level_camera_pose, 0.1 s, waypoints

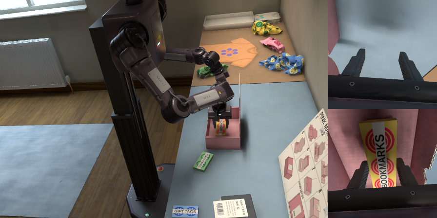R 135 973 1222, 3 98 17, -98 0 19, 49. L 208 907 1451, 34 94 -2, 5 0 100, 60. Base. Camera 1022, -9 56 82, 99 16 0
R534743555503598517402500519049 L552727613534594498505500600060 B500500500

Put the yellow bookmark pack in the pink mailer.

R534750555503599516402500519062 L552727613535594498505500600060 B500501500
